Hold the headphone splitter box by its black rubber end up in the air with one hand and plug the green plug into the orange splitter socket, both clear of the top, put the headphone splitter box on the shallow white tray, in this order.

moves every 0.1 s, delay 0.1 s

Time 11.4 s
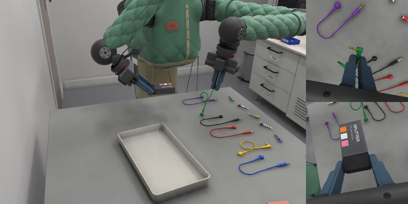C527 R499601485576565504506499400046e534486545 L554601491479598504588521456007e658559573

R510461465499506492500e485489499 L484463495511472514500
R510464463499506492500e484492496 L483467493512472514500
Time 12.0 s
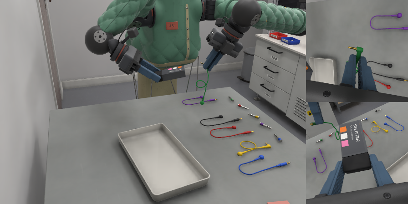C527 R505580461586550493493499400046e524478545 L542582485447584509583550525007e655560571

R506479480500506491500 L482483489520477512500
R505483487499505491500 L482485488521477512500
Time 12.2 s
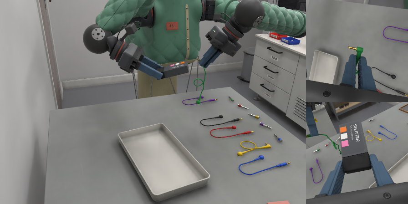C527 R507576456589544490489500401046e521477544 L538578482437577511572552546007e653563570

R502489495499503494500 L483488486522477512500e487514492
L483490485523479512500e485514491
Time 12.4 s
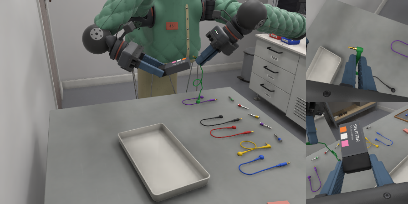C527 R507573454591540487486500401046e518476544 L534576479429569512558548566007e651565568

L485490484525481512500e484518492
R501498501 L487492484526482512500e483519491
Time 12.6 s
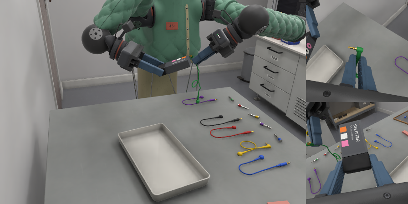C527 R507573454591539487486500401046e518476544 L531575476423563513547541578007e650566567

L488493482527483511500e482519492
L490495483526486510500e481517491
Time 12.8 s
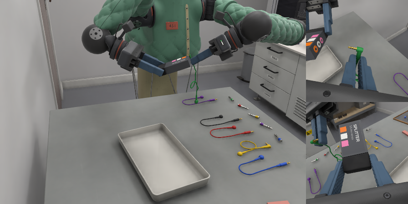C527 R507573454591539487486500401046e518476544 L528573470415550514529523593007e645570565

L493495485522489509500
L495496488517491507500
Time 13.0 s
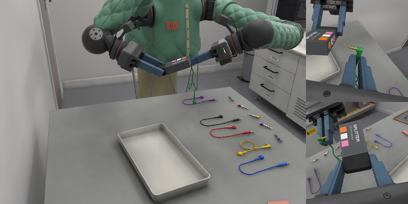C527 R507573454591539487486500401046e518476544 L526573467410542515520508598007e643573564

L498496494510495504500
hold
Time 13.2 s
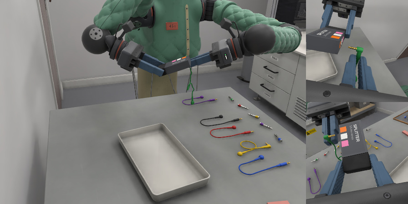C527 R507573454591539487486500401046e518476544 L526572465408537514515500599007e641574563

hold
hold
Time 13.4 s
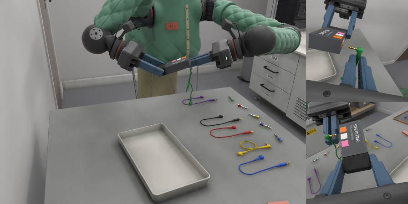C527 R507573454591539487486500401046e518476544 L526572465408537514515499599007e641574563

hold
hold
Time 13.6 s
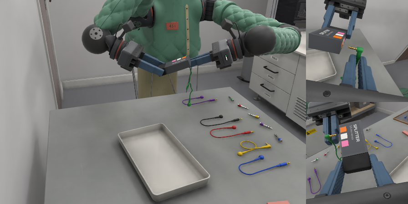C527 R507573454591539487486500401046e518476544 L526572465408537514515499599007e641574563

hold
L500498499500499501500
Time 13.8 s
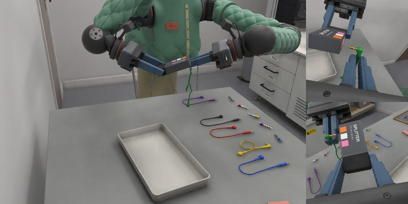C527 R507573454591539487486500401046e518476544 L526572465408537514515499599007e641574563

L498497497500498501500
L498498497
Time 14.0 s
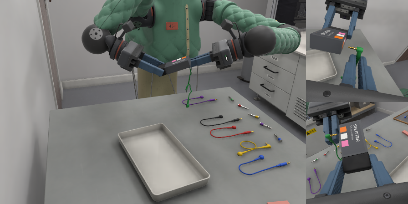C527 R507573454591539487486500401046e518476544 L525572464408536513514499599007e641575563

L499498498
L500498498
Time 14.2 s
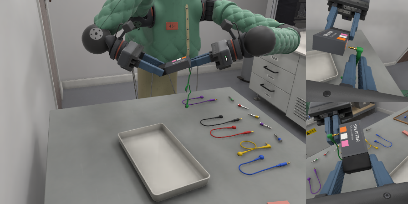C527 R507573454591539487486500401046e518476544 L525572463408536513513499599007e640575563

L500498498
L500498498
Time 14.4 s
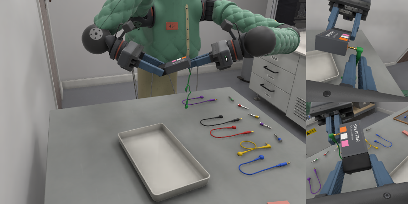C527 R507573454591539487486500401046e518476544 L525572462408536513513499599007e640574562

L500498498
L500498497
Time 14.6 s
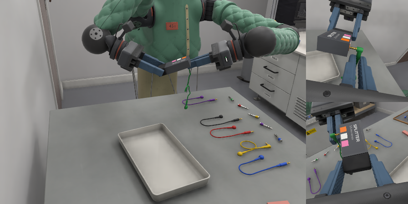C527 R507573454591539487486500401046e518476544 L525572461408536513514499599007e639574562

R501498502500500500500 L500498497
L500498498
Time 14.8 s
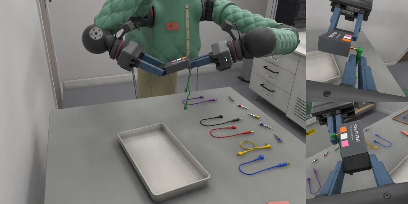C527 R507573453591539486485500401046e519476544 L525572461408536513514499599007e638574561

R501498503 L500498498
hold
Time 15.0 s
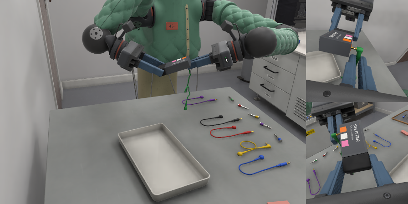C527 R507573454591540486485500401046e519476545 L525572460408536513514499599007e637574561

hold
L501498502
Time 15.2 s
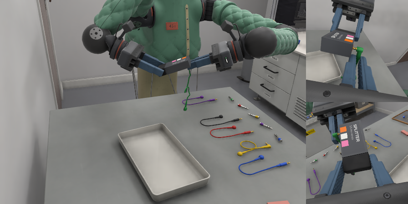C527 R507573454591540486485500401046e519476544 L525572460408536513514500599007e637574561

L501498503500499500500
hold
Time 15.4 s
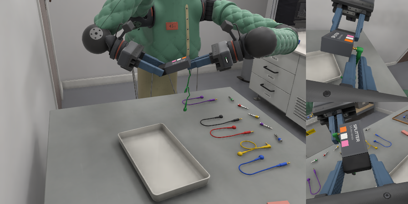C527 R507573454591539486485500401046e519476544 L525572460408536513514499599007e637574561

hold
hold
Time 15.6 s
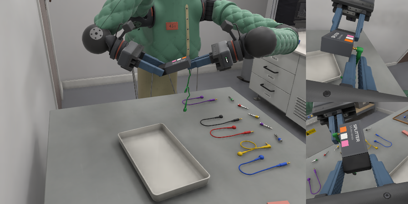C527 R507573454591539486485500401046e519476544 L525572460408536512513499599007e638574561

hold
hold
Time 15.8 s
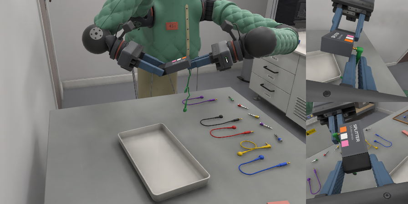C527 R507573454591539486485500401046e519476544 L525572460408536512513499599007e638574561

L501497502
hold
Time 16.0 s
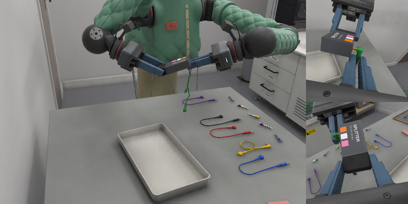C527 R507573454591539487485500401046e518476544 L525572460408536512513499599007e638574561

hold
L501498502
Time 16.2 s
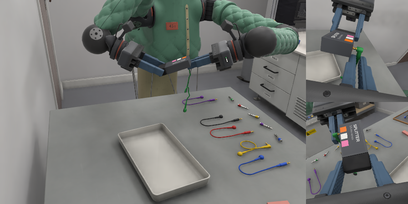C527 R507573454591539487486500401046e518476544 L525572460408537512513499599007e638574562

hold
L501498502500500500510
L501498502500500500507
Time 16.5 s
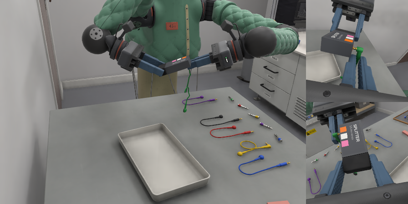C527 R507573454591539487486500401046e518476544 L525572460408537512513499599007e638574562

hold
hold
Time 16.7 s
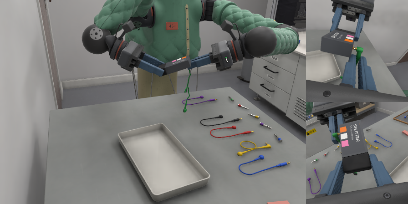C527 R507573454591539487486500401046e518476544 L525572460408537512513499599014e638574562

hold
L504497501
L507496501
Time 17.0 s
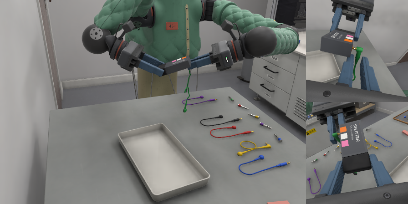C527 R507573454591540487486500401046e519476544 L525572460408537513513499599014e638574562

L508495502
L507495505
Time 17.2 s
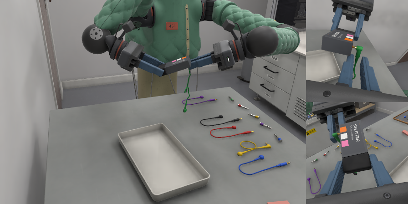C527 R507573454591540487486500401046e519476544 L527571460408537512513499599014e639574562

L505495509e503500502
L502494512
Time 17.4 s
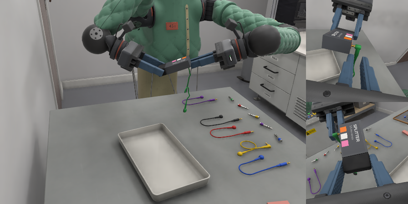C527 R507573454591540487486500401046e519476544 L528570461408537512513499599014e641573563

L498491513500501501500
L494491513
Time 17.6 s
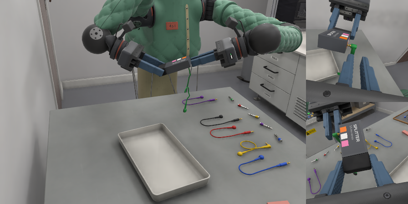C527 R507573454591540487486500401046e518476544 L528569464408536513513499599014e643573564

L491492510500501501500
L491494507
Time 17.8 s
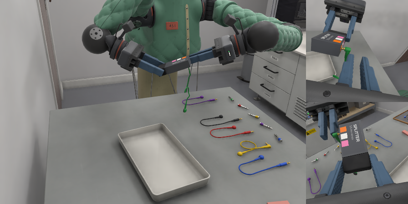C527 R507573454591540487486500401046e518476544 L527568466408536513514499599014e643573564

L492497504
L494498501
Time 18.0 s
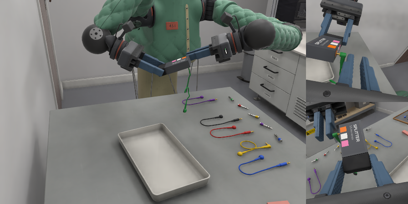C527 R507573454591539487486500401046e518476544 L524567467407535514514499599014e642573564

L496498498
L499498495
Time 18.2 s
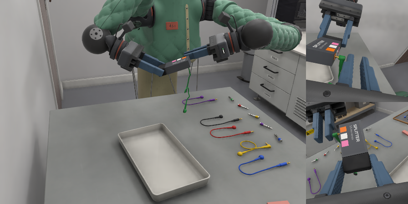C527 R507573454591540487486500401046e519476544 L523567467407535514514499599014e642573563

L499498494
L499498494
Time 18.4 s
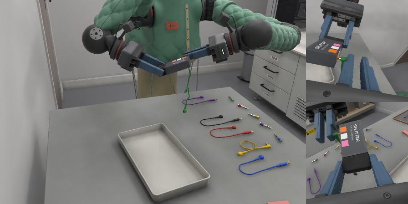C527 R507573453591539486484500401046e519476544 L523567465407535514515499599012e640573562

L499498493
L499499492
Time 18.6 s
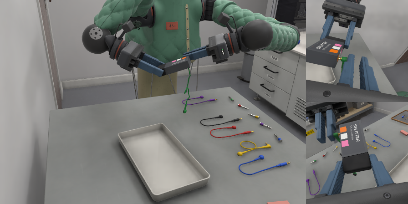C527 R507573453591539485483500401046e519476544 L522567464407535514515499599012e639573562

L499499493
L499499493
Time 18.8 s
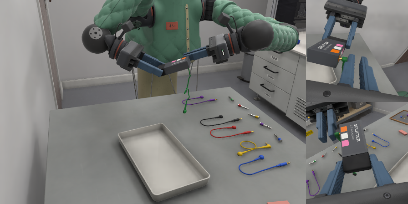C527 R507573453590540483482500402046e519475545 L522567463408535515515499599011e637572561

hold
hold
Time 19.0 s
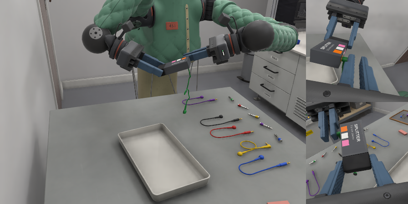C527 R507573453590540483481500402046e519475545 L522567462408535515515499599010e636572561

L500499505
L501499511e504504502
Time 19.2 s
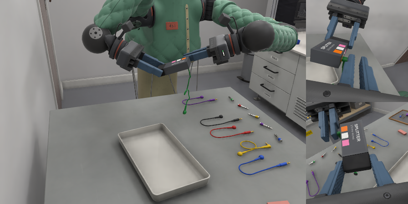C527 R507573453590540483481500402046e519475545 L522567462408535515515499599011e637573561

L501499512e505504503
L501499512e504503502
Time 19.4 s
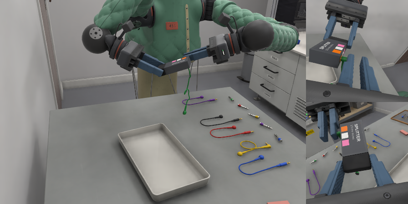C527 R507573454591540486485500401046e519476544 L523567464407535514515499599014e640572562

Le500505501
hold
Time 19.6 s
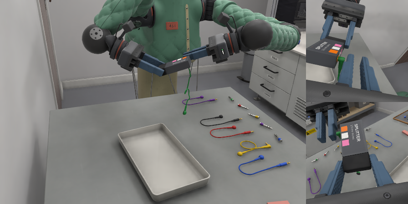C527 R507573454591540487486500401046e519476544 L523567466407535514514499599014e641572563

R500498501
L501498502
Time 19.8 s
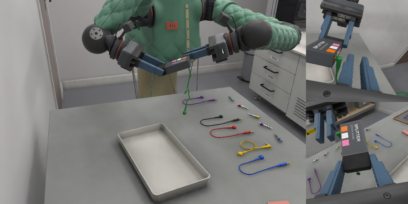C527 R507573454591540487486500401046e518476544 L523567466407535514514499599014e641573563

hold
L502497503
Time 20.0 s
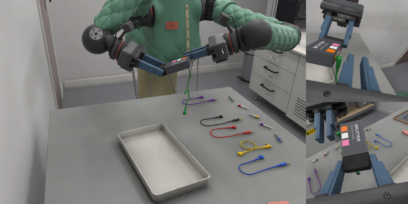C527 R507573454591539487486500401046e518476544 L523567466407535514514499599014e641573563

R498498495500502500500 L511494507
R495498486501503501500 L523490512
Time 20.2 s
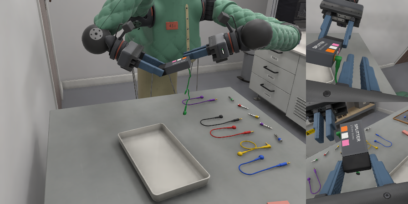C527 R507573454591540487486500401046e518476544 L523567466407535514514499599014e641573563

R493498478501505502500 L536486511
R492498472501507503500 L542484508e520498512
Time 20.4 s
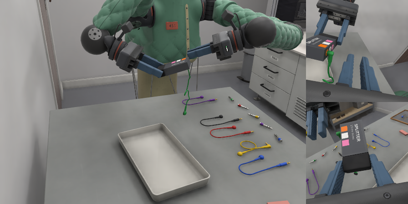C527 R506573451590540485484501401046e518477543 L528565469407535513514499599014e646573565

R491499465502509504500 L540484505e515494508
R490500460503511504500e505525482 L530487503
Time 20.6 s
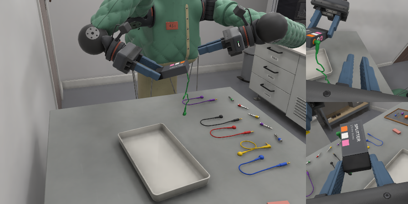C527 R504573442588543480477501403046e517480540 L539561470407535513514499599014e653571570

R492501455503515505500e518533482 L517491502
R497504454503518507500
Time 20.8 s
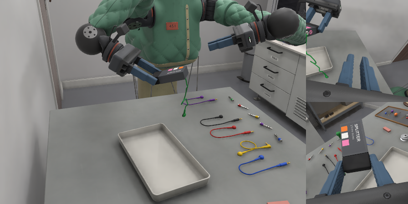C527 R502573435586546476471503404046e518482538 L543560471407535513514499599014e654570571

R504509458504521509500 L501498501
R508515462505524510500
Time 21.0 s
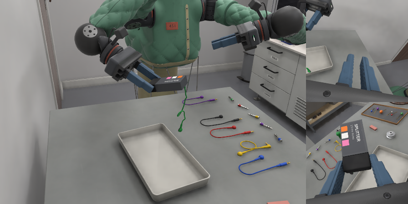C527 R502575423577552464456504410046e525489537 L545559470407535514514499599014e655570571

R512525473506527511500
R513533485506527511500e544531508
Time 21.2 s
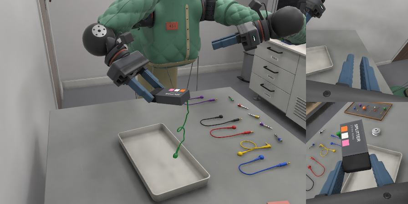C527 R503579416569558456444504417046e529492537 L545559470407535514514499599014e655570571

R511536494505522510500e531524506 L500498502
R507537499503516507500e521523500
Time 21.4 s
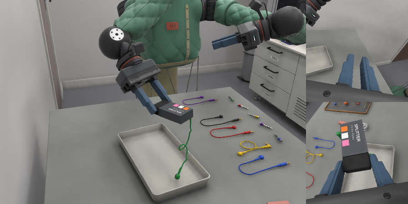C527 R507588412551567445426502433046e541498541 L545559471407535514514499599014e655569571

R503542501501509503500e512529491
R501551503e505536482
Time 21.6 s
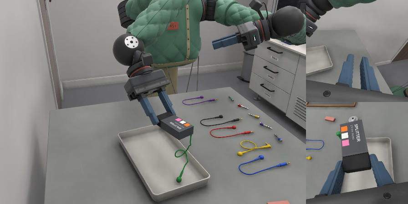C527 R507594412543569443420500440046e543500541 L545559471407535514514499599014e655569571

R494549507e498533480
R489541512e496526483 L499499501
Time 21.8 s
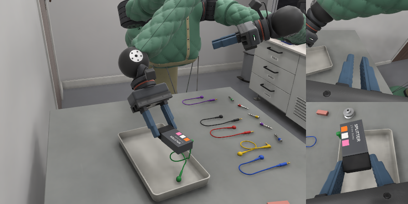C527 R508608412541570442419500442046e545508538 L545559471407535514514499599014e655569571

R486528516e496519487
R484517518
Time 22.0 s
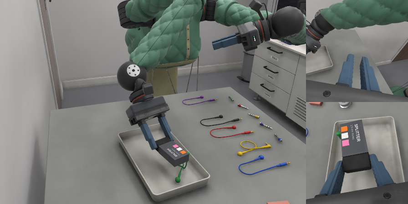C527 R506615414541570442419500442046e544510536 L545559470407535514514499599014e655570571

R485510518501500501500
R489508517
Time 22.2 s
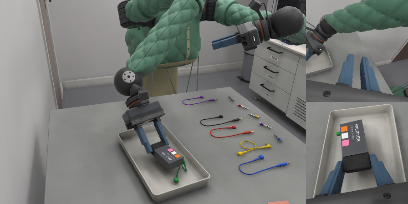C527 R501620418541570441419499442046e544511535 L545559471407535514514499599014e655569571

R492507514
R493507511 L501498501
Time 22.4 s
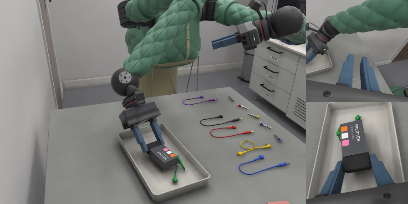C527 R499622422541571442419499442046e544512535 L545559471407535514514499599014e655570571

R495505508
R497504507
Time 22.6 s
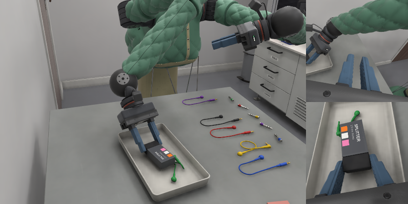C527 R498624423541571442418499442046e544513535 L545559471407535514514499599014e655569571

R498502505
R499501503
